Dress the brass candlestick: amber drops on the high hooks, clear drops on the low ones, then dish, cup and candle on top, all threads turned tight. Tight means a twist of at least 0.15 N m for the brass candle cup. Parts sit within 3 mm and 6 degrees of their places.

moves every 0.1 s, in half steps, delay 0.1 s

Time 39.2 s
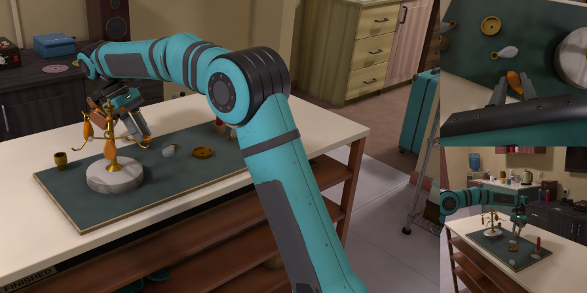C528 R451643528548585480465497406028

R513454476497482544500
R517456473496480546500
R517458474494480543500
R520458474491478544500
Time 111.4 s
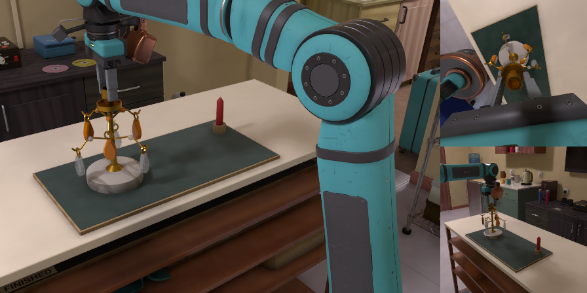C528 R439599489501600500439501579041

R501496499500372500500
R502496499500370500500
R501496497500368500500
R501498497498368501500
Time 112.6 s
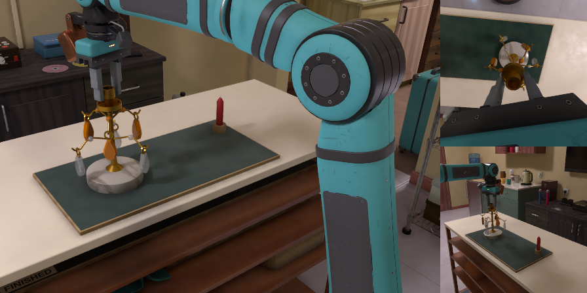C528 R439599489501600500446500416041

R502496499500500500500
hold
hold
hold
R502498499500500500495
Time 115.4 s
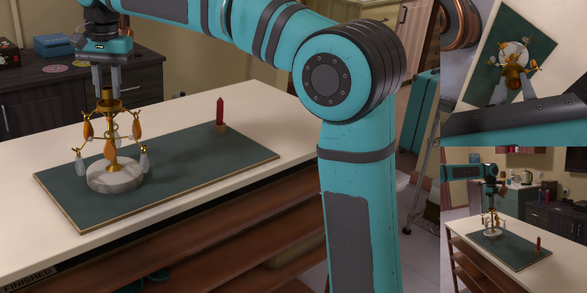C528 R439599489500600500401500515027

hold
R502518500500506498500
hold
hold
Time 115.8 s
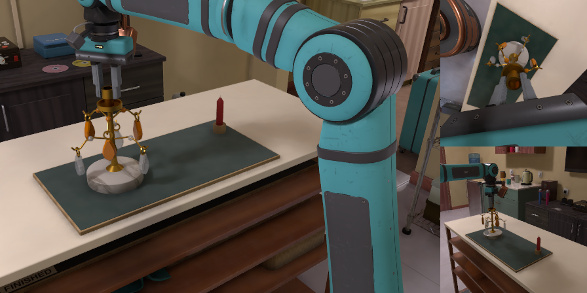C528 R439599489500600500402500521027

hold
R502510498
R503502497500504498516
R503500497
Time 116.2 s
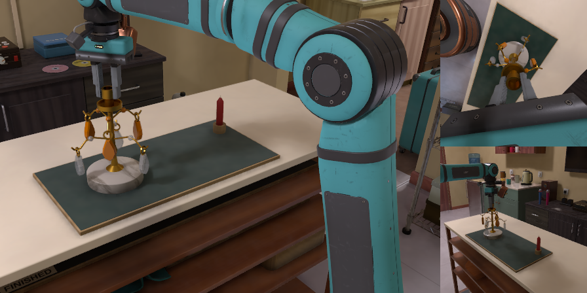C528 R439599489500600500402500521027

hold
hold
R503490497
R501478498
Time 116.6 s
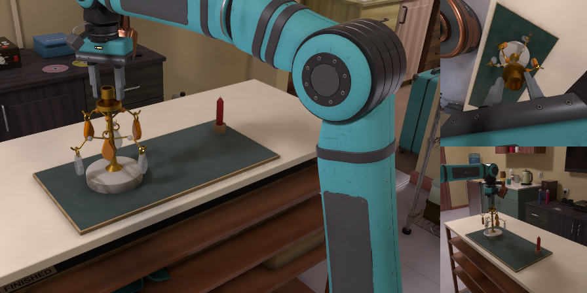C528 R439599489501600500403501523043

R502462500
R508446508506494501500
R522440524513490501494
R547458553520482499500
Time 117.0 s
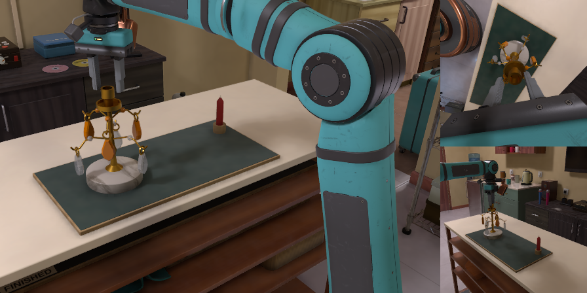C528 R440594489501600501402501522040

R572484581526478499500
R590516599528476499500
R599534604528476500500
R602548601526478501500
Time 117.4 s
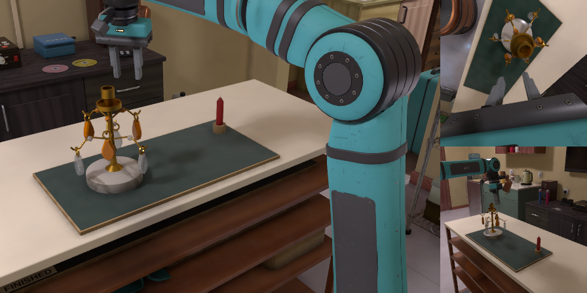C528 R450591502500599514401499510037

R602554598526478500500
R603560593526478501500
R602562590526478501500
R601566589526478500500
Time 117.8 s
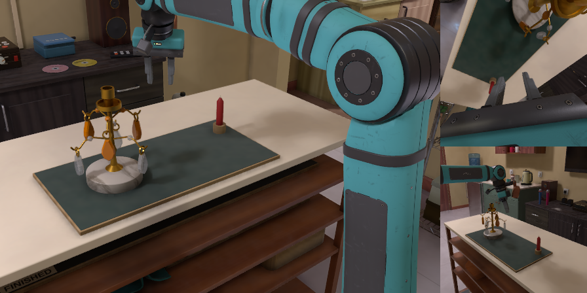C528 R466600518497596527400498497037

R600564590526478501500
R600566592528478502500
R599564591528480503500
R599564590528480504500
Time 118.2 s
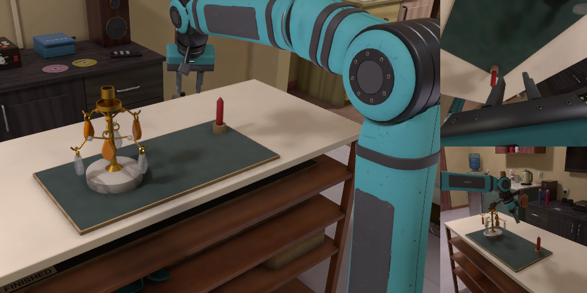C528 R482611532492591540401498485037

R596562589528480503500
R589564587528480503500
R578562581528482504500
R555554568524484504500
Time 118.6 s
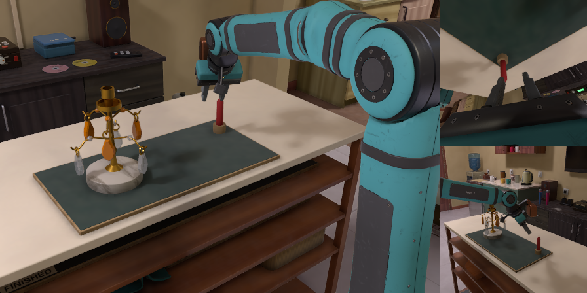C528 R496621547485585551404499474037

R531544551520488504500
R514528529
hold
hold
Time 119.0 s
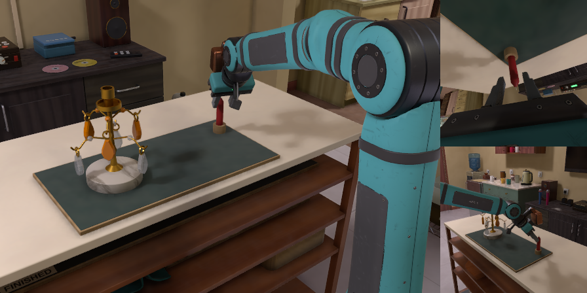C528 R502629555480579558406500467037

hold
hold
R496508505502498501500
R494518513
R491528520
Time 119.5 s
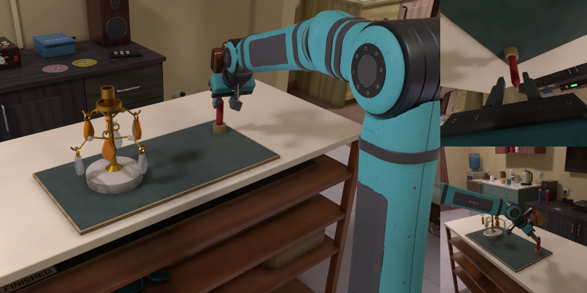C528 R502629556480578559406500467037

R489532524502498501500
R489532524
R490530522
R495520515
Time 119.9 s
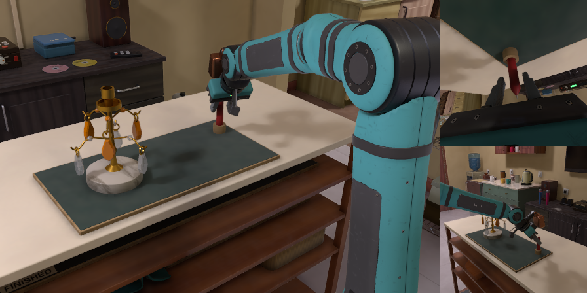C528 R500634559479578559406500466037

hold
hold
R501498498500498500478
hold
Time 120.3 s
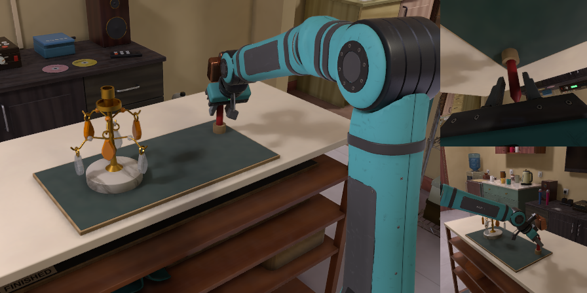C528 R499637562479578559406500466037

hold
hold
hold
R499498497500500500496
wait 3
R501482498
R501466498
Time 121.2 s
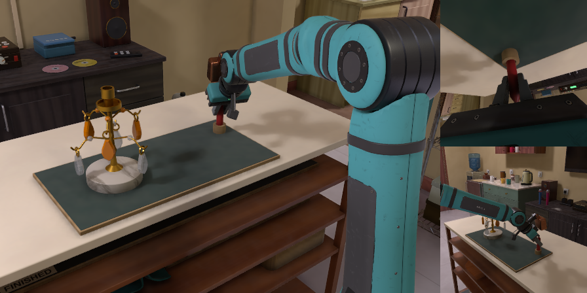C528 R499637562478578559406501465018

R499444497
R496432492502498501500
R481420476502494501500
R464416454502488501500
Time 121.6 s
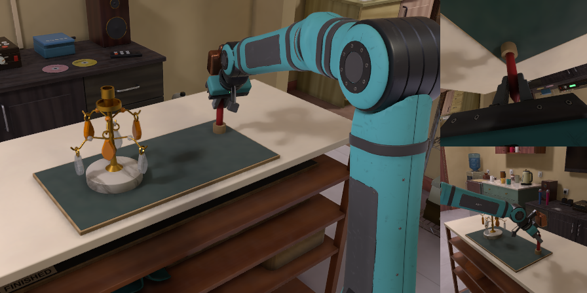C528 R499631562478578559406500465018

R442412433501486498500
R430416418501484498500
R421420410500484500500
R420422405500484500500
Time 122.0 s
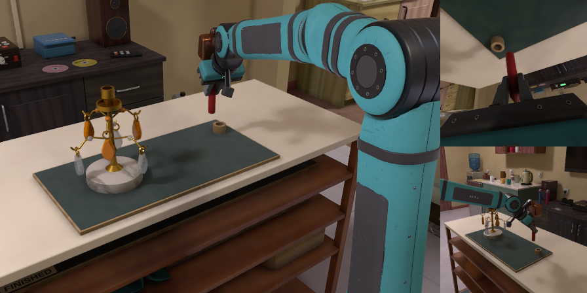C528 R492618553475578558409501459018

R418422403499484502500
R417422402499482502500
R417422404499482502500
R419422404501482503500
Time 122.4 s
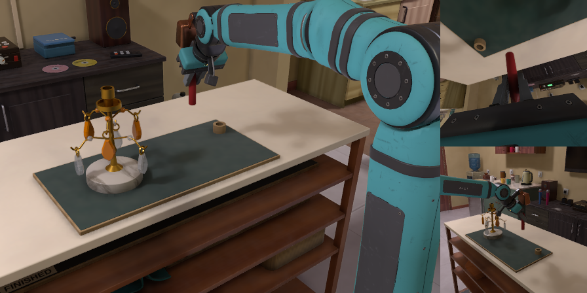C528 R479606538470578555413501451018

R420424403500482500500
R419424404499482502500
R418424403499482502500
R417426403499482502500
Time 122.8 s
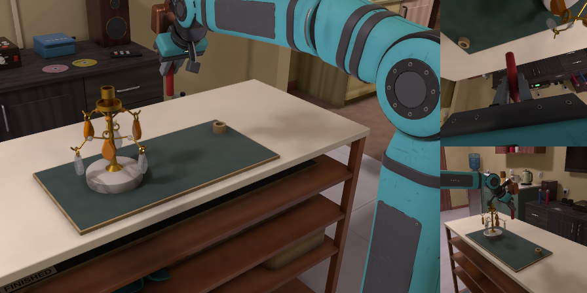C528 R466594523465578552418501443018

R416424401502482501500
R417426401500482500500
R417430402500482500500
R419434404499480502500
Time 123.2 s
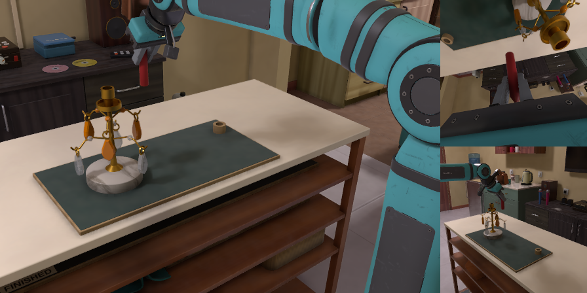C528 R452583508460577549424501435018

R426454412499480501500
R437476424499480501500
R458502449
R478520471500490500500
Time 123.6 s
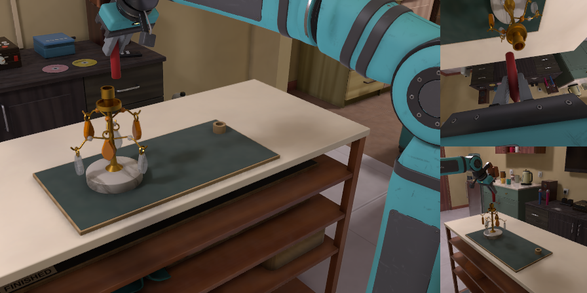C528 R440575494455578544431501428018

R493520490
R500512497500498500500
hold
hold
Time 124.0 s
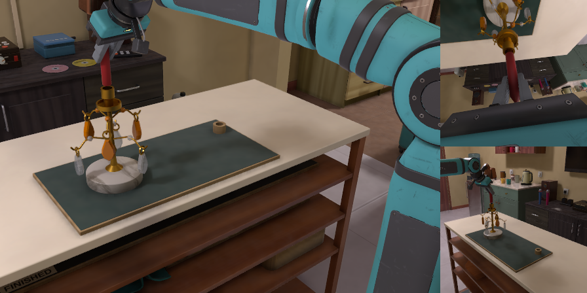C528 R437577490453578542434501425018

hold
R502500499500500500492
R502504499
R502508499
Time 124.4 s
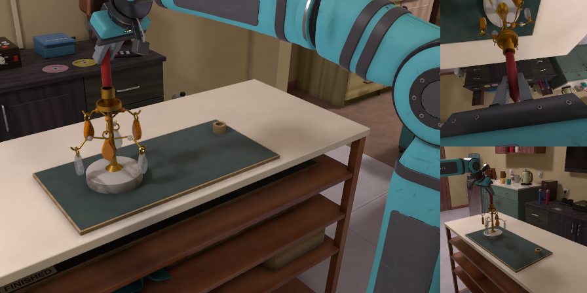C528 R437578490453578542434501425018

R500510500
R500512500
R500516500
R500520500
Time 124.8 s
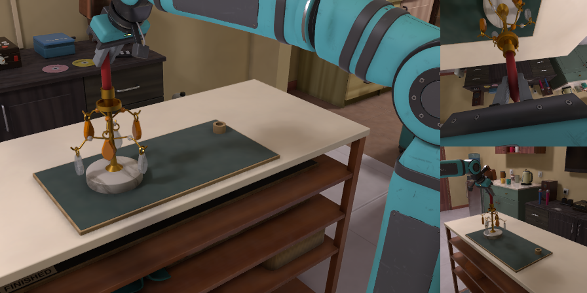C528 R437580491453578542434501425018

R500526500
R498528501
R498530501
R498528501
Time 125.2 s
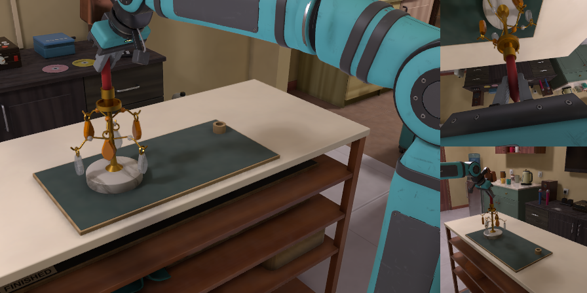C528 R437583491453578542434501425018

R498526501500502500500
R498522504500510500500
R498524504499520498500
R498524507499532499500
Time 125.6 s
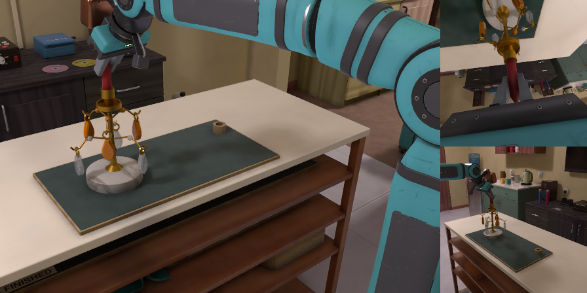C528 R437584491453577543433501426018

R500524508499540499500
R499524507500532500500
hold
hold
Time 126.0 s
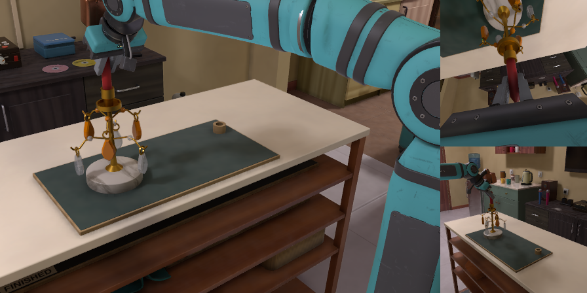C528 R437584491462577551421501439018

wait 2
R499516502498502499500
R500508500
R501502498
R502498497
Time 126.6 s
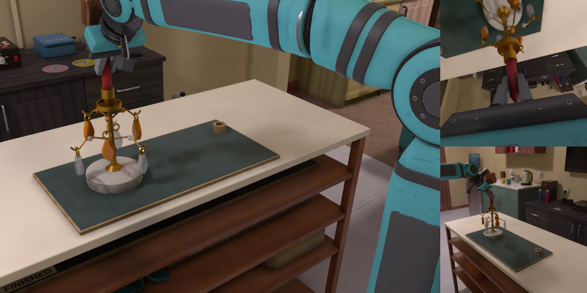C528 R437584491463577551420501441018

hold
hold
hold
R502498497500500500526
hold
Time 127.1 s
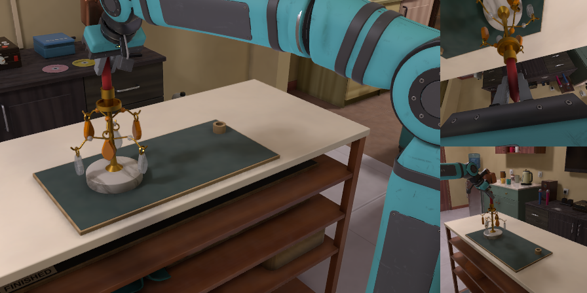C528 R437584491463578551419501441018

R501496498
hold
R506490495
R513478485
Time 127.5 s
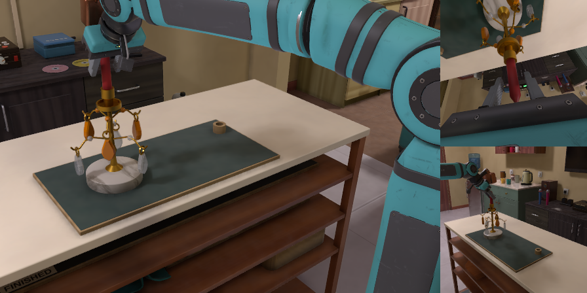C528 R437584491463578551419501441044

R528462468
R544446450
R560440435
R570440428
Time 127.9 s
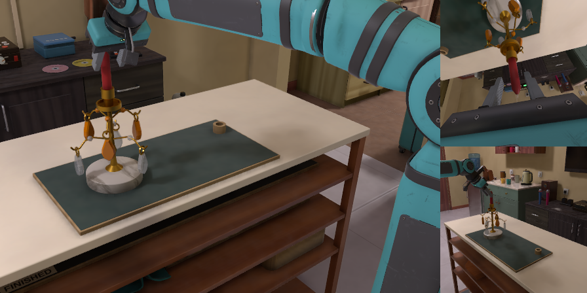C528 R441579486463578551419501441044

R571450430
R564462440
R546476457
hold
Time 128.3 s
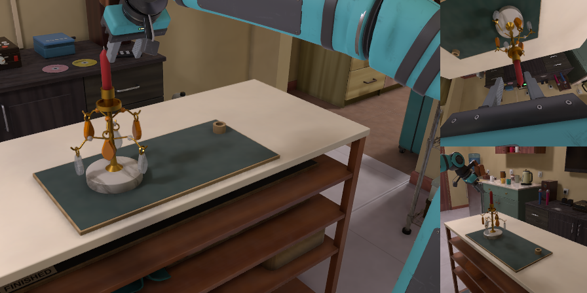C528 R453571475463577551419501441044

hold
hold
hold
hold
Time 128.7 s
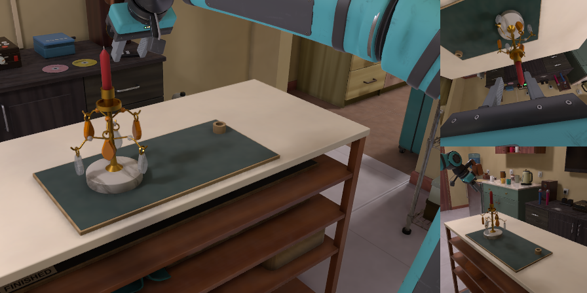C528 R454570474463578551419501441044

hold
hold
hold
hold
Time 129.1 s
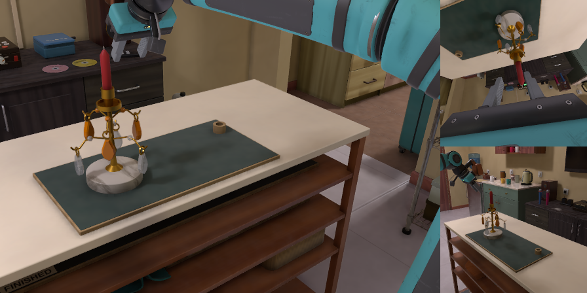C528 R454570473463578551419501441044

hold
hold
hold
hold
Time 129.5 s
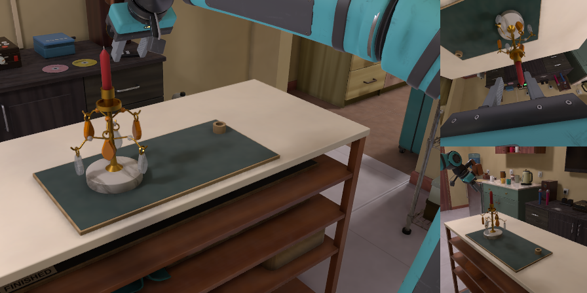C528 R454570473463578551419501441044

done
